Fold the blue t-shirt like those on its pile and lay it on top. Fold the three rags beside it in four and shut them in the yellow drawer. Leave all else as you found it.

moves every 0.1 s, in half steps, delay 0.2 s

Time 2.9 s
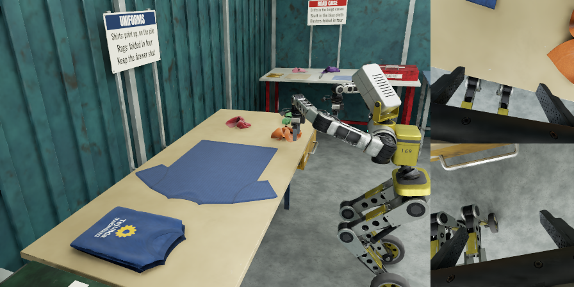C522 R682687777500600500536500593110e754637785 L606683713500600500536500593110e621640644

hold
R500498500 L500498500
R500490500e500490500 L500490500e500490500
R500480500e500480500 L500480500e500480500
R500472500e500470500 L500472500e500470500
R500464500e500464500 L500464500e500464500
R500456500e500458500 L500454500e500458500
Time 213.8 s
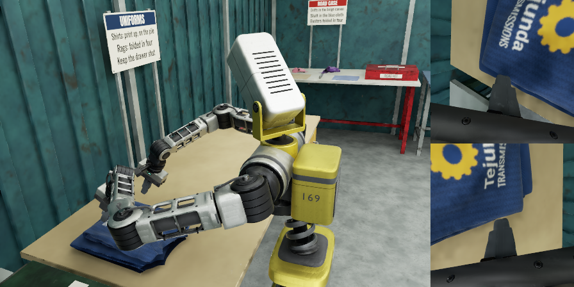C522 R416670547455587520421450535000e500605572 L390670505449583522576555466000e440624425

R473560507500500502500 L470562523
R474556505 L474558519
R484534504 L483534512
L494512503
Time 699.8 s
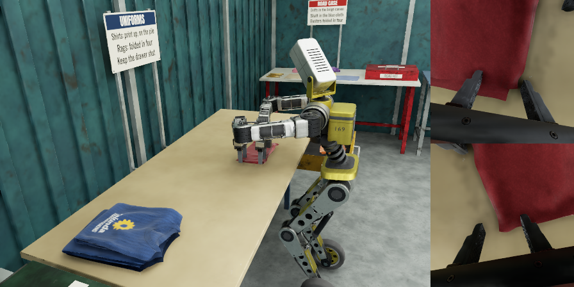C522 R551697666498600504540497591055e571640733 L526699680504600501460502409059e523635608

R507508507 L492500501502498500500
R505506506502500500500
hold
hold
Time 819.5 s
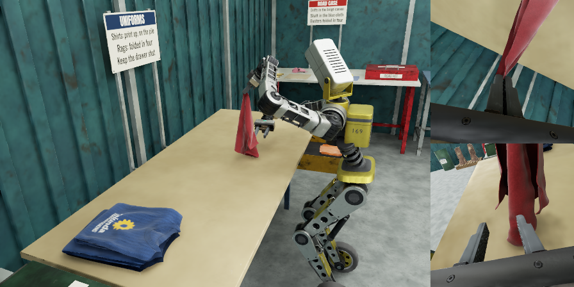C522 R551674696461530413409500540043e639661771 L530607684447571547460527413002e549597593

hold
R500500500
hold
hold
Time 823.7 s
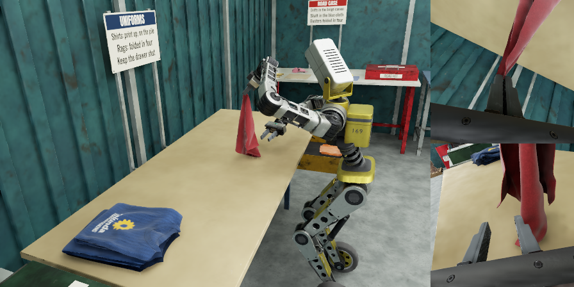C522 R557675688432531433430500571037e647658774 L530608684447571547460527413002e549598593

R498500484500522500500
R496500482500520500497
R490500481500518500500
R484500479500516500500
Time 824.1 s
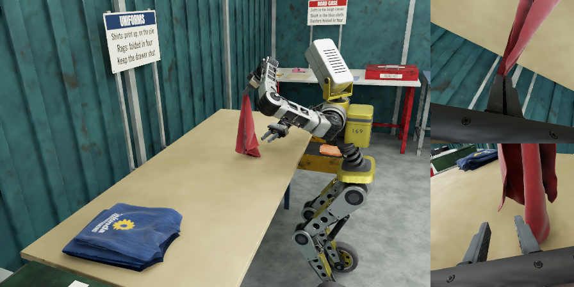C522 R557675684423531444442500581037e647673766 L530608684447571547460527413002e549598593

R482502480500514500500
R484500481500512500500
hold
R498500496
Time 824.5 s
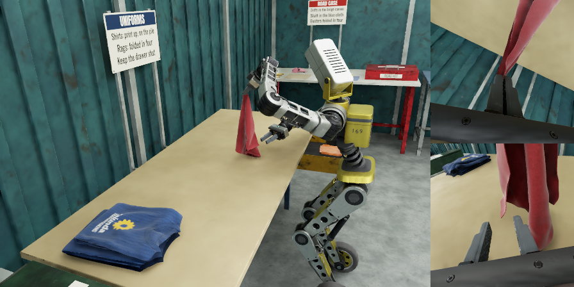C522 R554675680417531454451501587034e642681758 L530608684447571546460527413002e549598593

hold
hold
Re497492506
Re488474519
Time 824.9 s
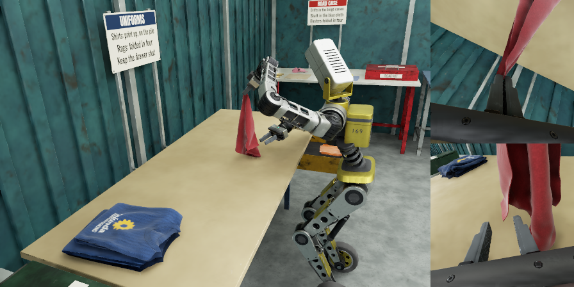C522 R553675679416531455453501588034e642682757 L530608684447571547460527413002e549598593

R500500500e481458530
Re477450530
Re477448528
Re476448524
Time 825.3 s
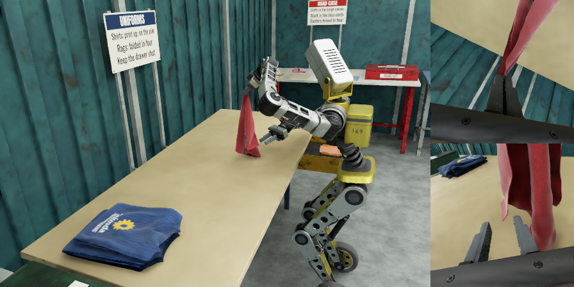C522 R553675679416531455453500588034e638674762 L530608684447571546460527413002e549598593

Re478448522
Re478448518
Re478450516
hold
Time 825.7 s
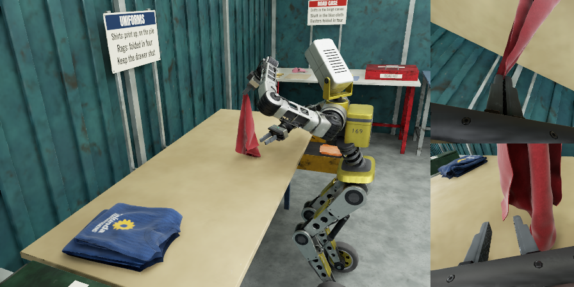C522 R553675679416531455453501588034e633663767 L530608684447571547460527413002e549598593

hold
hold
R494504497
R487508491e485500491
R485510489
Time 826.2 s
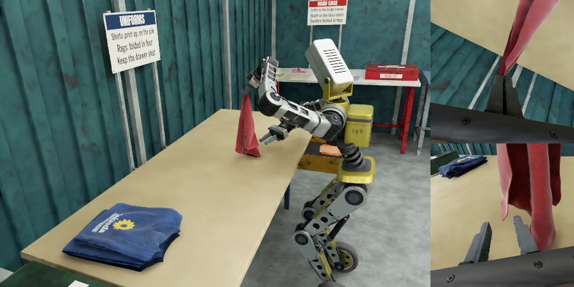C522 R553675679416531455453501588034e631660768 L530608684447571547460527413002e549598593

R485510491
R485510491
R485510491
R485508491
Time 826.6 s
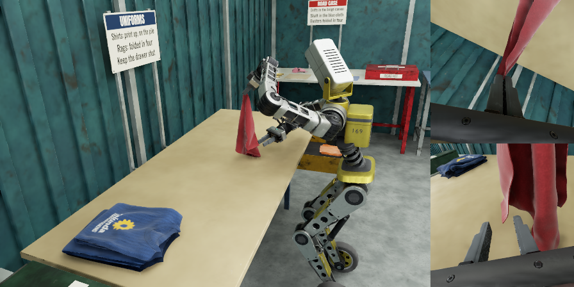C522 R550677677416531455453501588034e628661766 L530608684447571546460527413002e549598593

R485508491502500500500
R485508491
R485510491
R485510491
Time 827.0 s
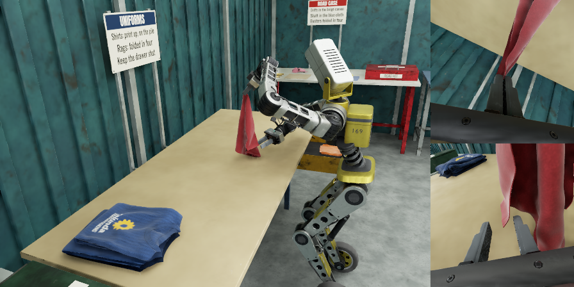C522 R547679675416531455453500588034e625662764 L530608684447571546460527413002e549598593

R485508491
R491506495
hold
R500500500
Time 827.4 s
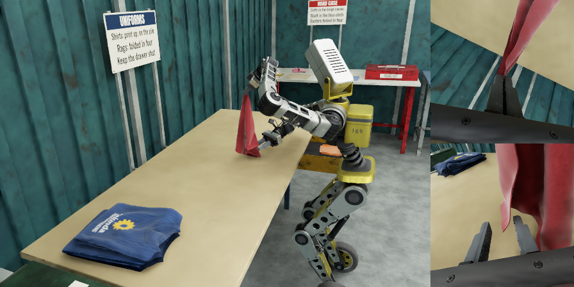C522 R543681673416532455453500588034e623664762 L530608684447571546460527413002e549598593

hold
R500500500500500500491
hold
hold
hold
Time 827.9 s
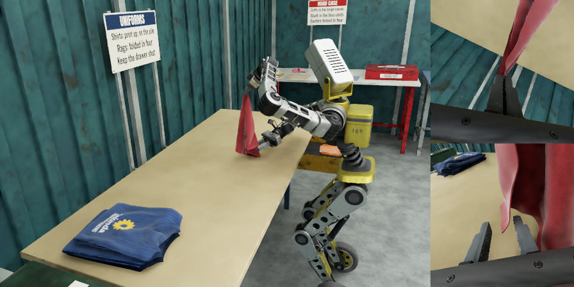C522 R543681673416532455453500588025e623664762 L530608684447571547460527413002e549598593

R500500500500500500491
hold
R500500500500500500493
hold
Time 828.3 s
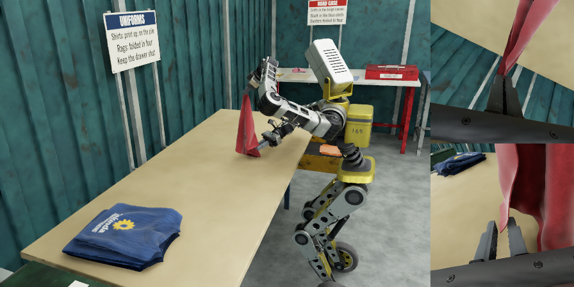C522 R543681673416532455453500588016e623664762 L530608684447571547460527413002e549598593

R500500500500500500491
hold
hold
hold
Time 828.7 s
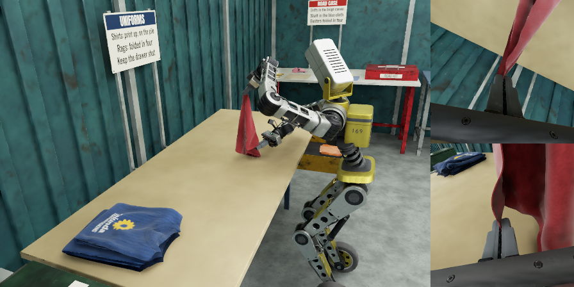C522 R543681673416532455453500588001e623664762 L530608684447571547460527413002e549598593

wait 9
R507486513502498498500 L500502498504494496500
R515474525503496494500 L500506496507490491500
R517468532505496491500 L499506494511490487500
R515470531505494491500 L497506494511490487500
R515470531503494494500 L498506496511490489500
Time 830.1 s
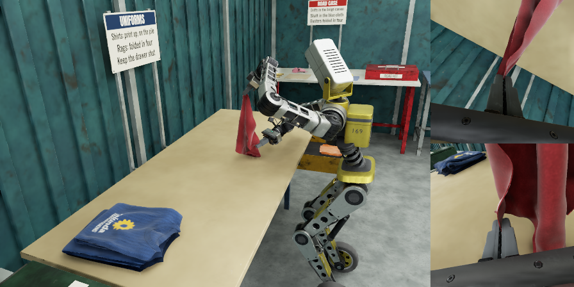C522 R545678677418535454451500587001e625656766 L530609683448572547465532412002e549599592

R517470530503494494500e521438528 L500506496511490489500
R517470530505494491500 L500506496511488489500
R515470531505494491500 L497506494511488487500
R517472530505494491500 L498506496511490487500
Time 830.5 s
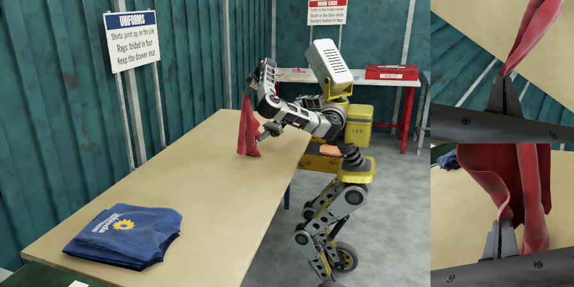C522 R549671684422540452447500585001e630643772 L530610682451572549475542413002e548600590

R515470531505494493500 L497504494511490489500
R511470531512490495500 L497506494511488487500
R509472531518488496500 L497506494511486485500
R507472533522486498500 L495506492511484485500
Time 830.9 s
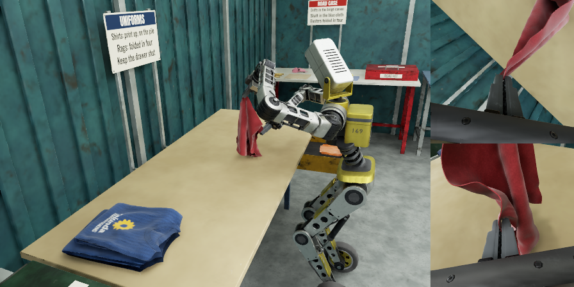C522 R552665690427547451444499583001e636630776 L529611681453573551487551415002e548603588

R505472532522486500500 L495504492513484485500e503502486
R505472532520486500500 L497506492513486485500
R505472532520486498500 L497506492511486485500
R505472534522486498500 L495506492511486485500
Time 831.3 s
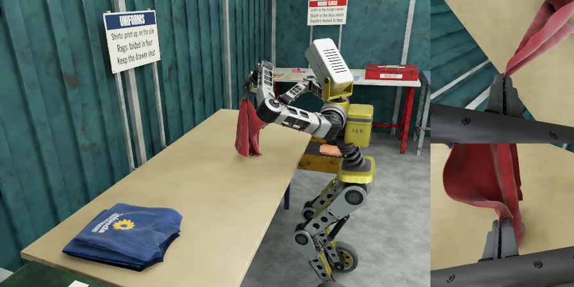C522 R554658697432555451436487575001e641617776 L528612679456574552503559419002e548603586

R507472533522484498500 L495506492513486485500
R507472533522484500500 L495506492513484485500
R507470531522486500500e514486499 L497506492513484485500
R505472534522486498500e510484497 L497504492511486485500
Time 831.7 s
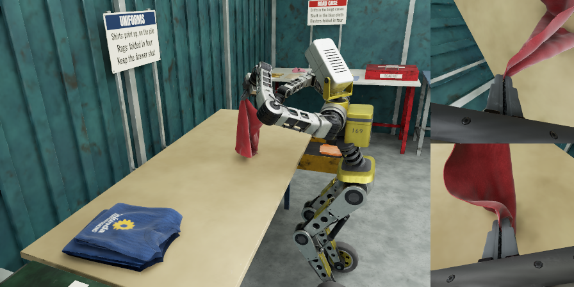C522 R555652705438563454428477565001e645612776 L527614678459574554518564426002e548606583

R503470534522486500500e510484497 L495504492511486485500
R502468536524492500500 L495504494512486483500
R500464536526500501500 L495506492512486483500
R496462539526504501500 L495504492510486483500
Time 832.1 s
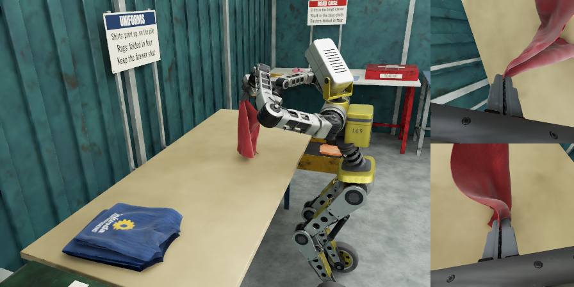C522 R556646712443571459422468553001e648609775 L527615676462574556534567434002e548608581

R494462539526506501500 L495502492510486483500
R494460541528504501500 L495502494510486483500
R496460539528504503500 L495504492510484483500
R496460541528504503500 L495504492510484483500
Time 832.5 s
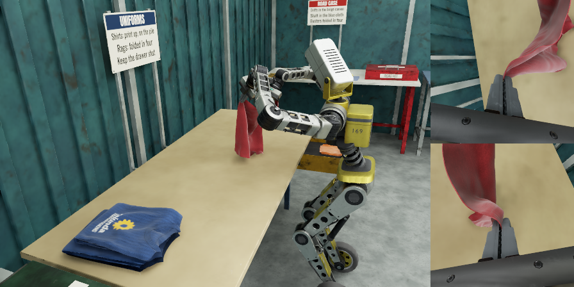C522 R556638720441577475423457548001e648603773 L526616675466574558549567444002e548610579

R496462539526506501500 L495504494511486485500
R493464535524506500500e496470484 L496502496509488487500
R493468531522506498500e494468482 L498502496507490487500
R495470527522506498500 L500502496507490489500
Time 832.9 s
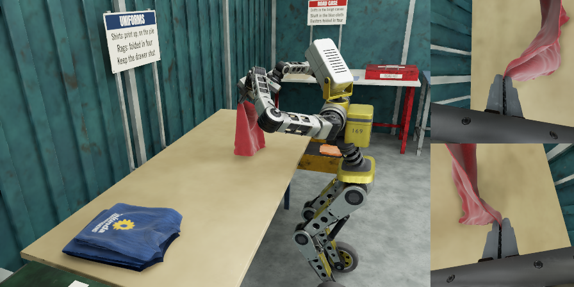C522 R555629729440580493425447541001e647597771 L525617673468573560563564455002e548611577

R497470526522506498500 L498502496507490489500
R497470526522506498500 L498502496507492489500
R496472524520506498500 L500500498507492491500
R496482517512504499500 L500500500505494493500
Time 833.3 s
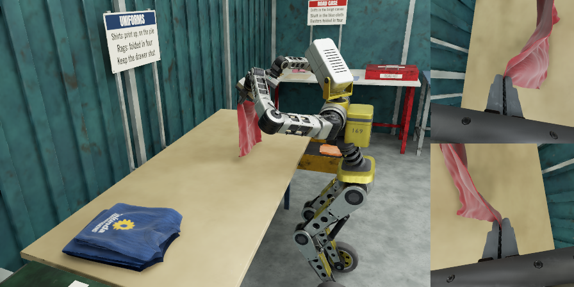C522 R554622735442581508426443535001e646592767 L524617673470573561571560463002e548612576

R499494506504502500500 L500500500502498498500
hold
hold
hold
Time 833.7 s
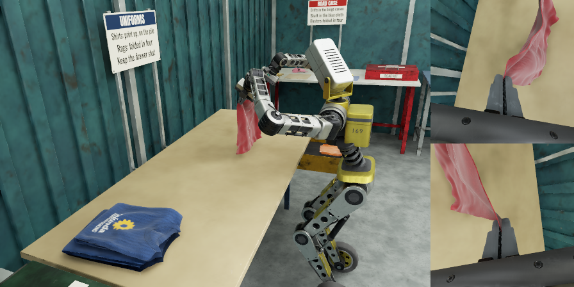C522 R553619738443580516426441533001e645590766 L524617673471572562574559467002e548613576

hold
hold
hold
hold
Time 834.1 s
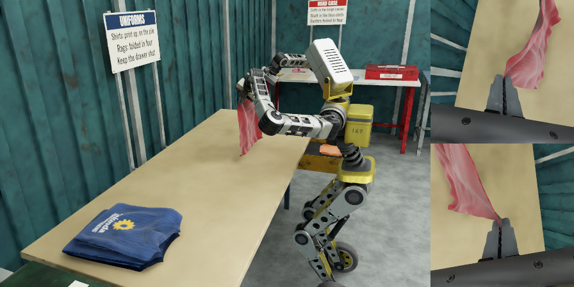C522 R553619738443580516426441533001e645590766 L524617672471572562574559467002e548613576

hold
hold
hold
hold
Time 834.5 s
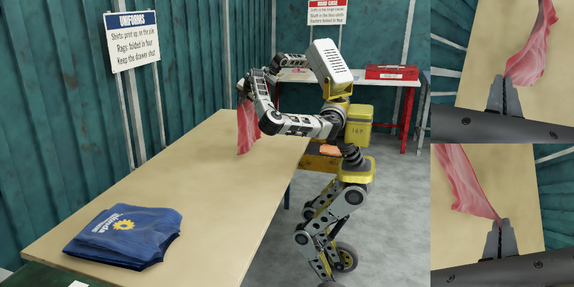C522 R553619738443580516426441533001e645590766 L524617672470572562574559467002e548613576

hold
hold
R500502500 L500502500
R504516500500500498500 L504518498498498498500
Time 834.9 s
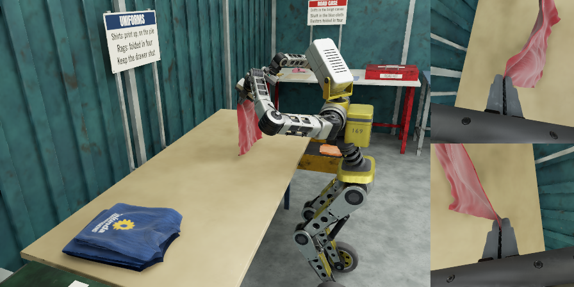C522 R553619738443580516426441533001e645590766 L524617672470572562574559467002e548613576

R506532499502500496500 L506534495
R506540499502500496500 L507540493498498496500
R508542497499500494500 L507542493497500494500e505510485
R516540494497500492500 L515540492495500492500
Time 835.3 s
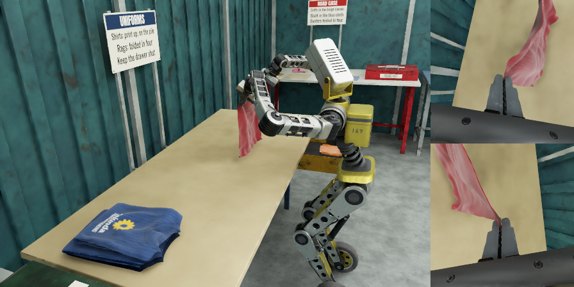C522 R554624738444581516425442533001e645592767 L525622672471573561575558467002e548615574

R523538492497500490500e506504503 L523538490495500492500
R527538489495500488500e506502503 L525536489495500490500
R527536489495500488500 L525536487495500488500
R527534489495500488500 L527534487495500486500
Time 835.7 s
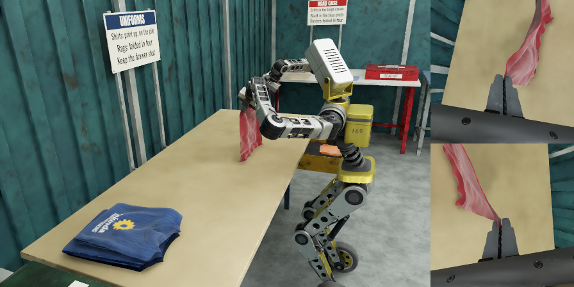C522 R558632736449585515422448534001e646593768 L529630670475577559578552466002e549617571

R529530487495500486500 L529530487495500486500
R529528487495500486500 L531528487495500486500
R529528487495500486500 L531528487495500486500
R531528487495500486500 L531528487495500486500
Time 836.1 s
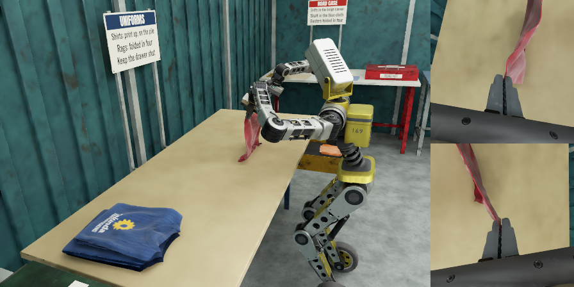C522 R564639734457590511418456536001e646595769 L534637667482581556582544464002e550619569

R531528487495500486500 L531528487493500487500
R531528487495500486500 L529528487493500487500
R529528487495500486500 L529528487495500488500
R529528487495500486500 L531528487495500486500
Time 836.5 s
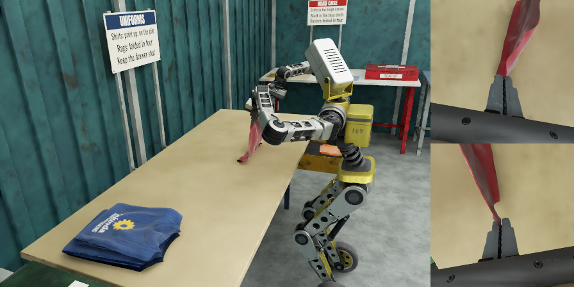C522 R570646731466594507414466538001e647597770 L541643664490585552586534462002e551621567

R531526487495500486500e504502502 L531528487495500486500
R535526486493500487500e506502501 L533526487493500487500
R537526484492500485500 L535526484492500485500
R537526484492498483500 L537524484492500483500
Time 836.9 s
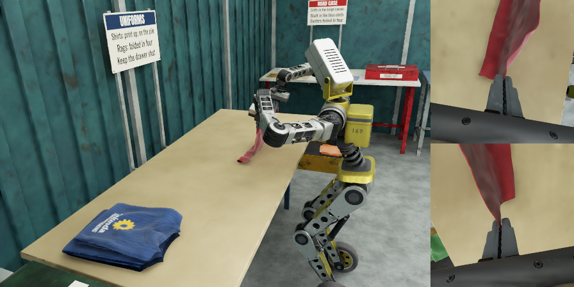C522 R577652728476597504411476539001e647598771 L548649661498587549589524461002e551623566

R537526484492498483500 L537526484494500482500
R537526484492500483500 L537526484494500484500
R537526484492500483500 L537524484492500485500
R537524484494500484500 L537524484492500483500e505502491
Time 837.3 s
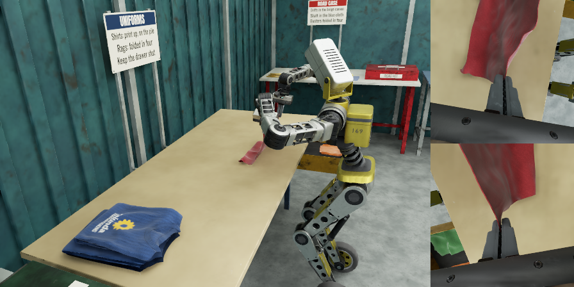C522 R585657724487599498409489540001e647600772 L556655658509589544591511460002e552625564

R537524484494500484500 L537526484492500483500
R536524482492500483500e498504502 L539524484492500483500
R533524485492500483500 L535522484492500485500
R521514492 L521514490497502490500
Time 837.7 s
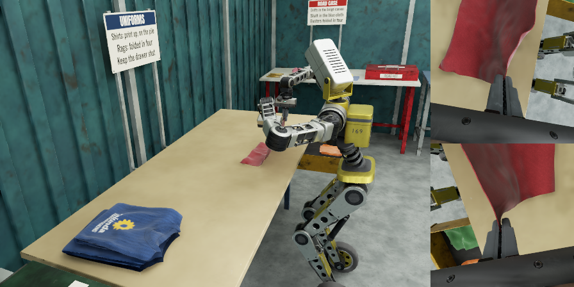C522 R593663721499600493408502540001e647602773 L564660655519590539592497460002e553626562

R508506497
hold
R500500500
hold
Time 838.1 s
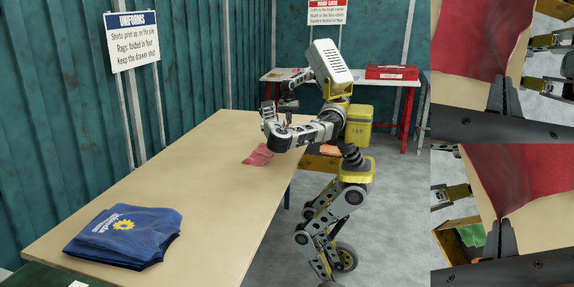C522 R597665719505599490409508540001e647603773 L567663653525589537591491460002e554627561

L500500500
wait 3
R500512500500502496500 L492512505498500500500
R500526498499504492500 L485526510498502500500
R500532498499506492500 L481532510498504500500
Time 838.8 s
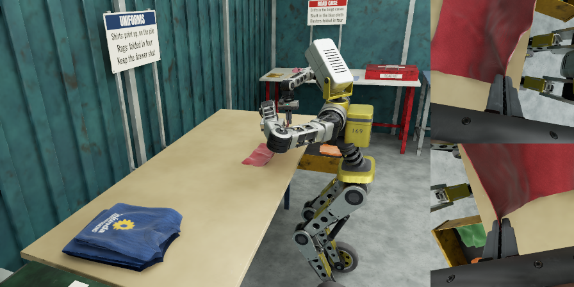C522 R597666719506599490409509540001e646603773 L567664653525590537591491460002e553627562

R500528498499506492500 L479528510498504500500
R492518503 L477516512498504500500
R481508510500502498500 L475508513
R475504513500502498500 L473504513
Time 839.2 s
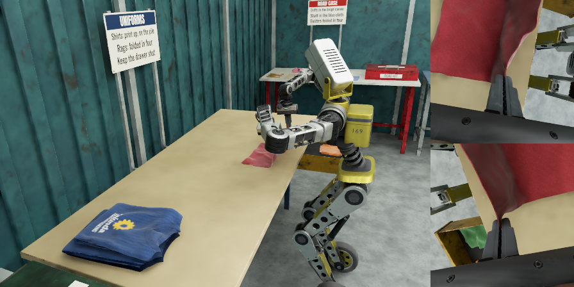C522 R596672719511599490411514543001e642605773 L562669656526590534590491457002e551629565

R475502511 L471502513498502500500
R475504511502502498500e483494492 L471502513
R475504511 L473502513500502500500
R475502511 L473502513
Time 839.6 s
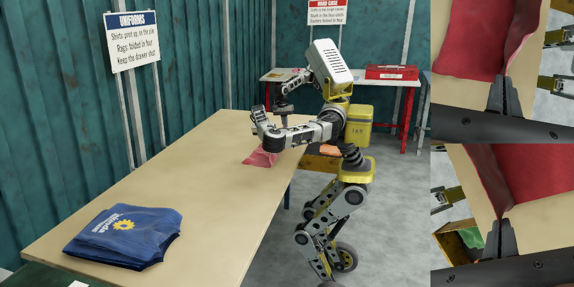C522 R591673722512599490412515545001e639605772 L556670659526591533589490456002e549629569

R475502511500502500500 L471502513498502500500
R473502511 L471504513498502498500
R475504511502502498500 L473504513e492494519
R477508510 L475508513
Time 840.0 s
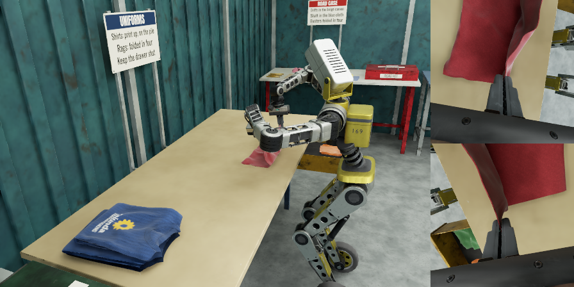C522 R585673724512599490412515546001e636605771 L550671661528591532588489455002e547630573

R479514510 L477512512498502500500
R479516510500502498500 L477518510
R479516508 L477518510
R479514508 L479518510498500500500
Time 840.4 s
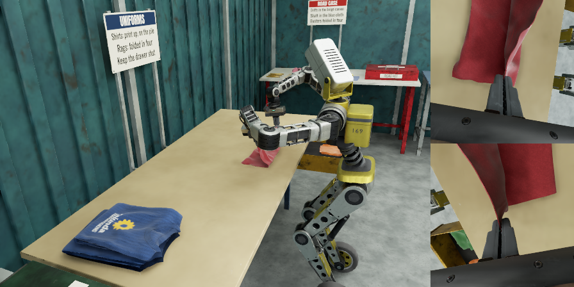C522 R580676726514599491413516547001e632606770 L545673664528591531588488454002e545630577

R481516510 L479516510
R481516510 L479516510498502498500
R479514508502502498500 L477516510498502498500
R479514508 L477516510498502500500
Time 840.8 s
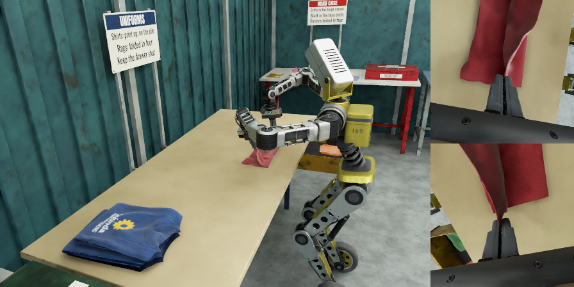C522 R576679728514599491413517547001e629608769 L540677666529591529588487454002e544632581

R481516508e483502492 L479518510496500500500
R483520508500500498500 L481522510496500500500
R485522508 L483524508496500500500
R486526505502500498500 L483526508496502500500
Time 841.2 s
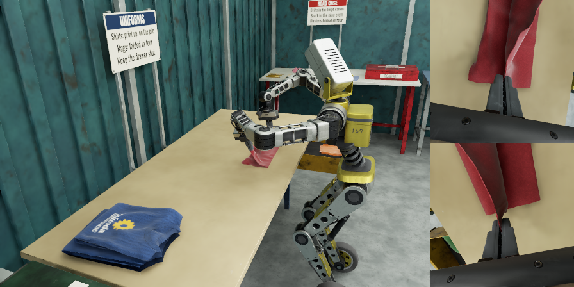C522 R571683730515598491414518548001e625609767 L536681668529592527587486453002e542633585

R486526505 L483528508496502500500
R485526508500500498500 L485528508494500501500
R487522507500500498500 L485526508
R492514503 L490516505498500500500
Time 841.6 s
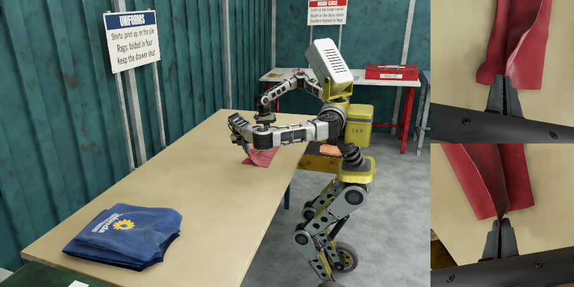C522 R568688731517598492414519548001e621612766 L532687670530593523587484453002e541635590

hold
hold
hold
hold
hold
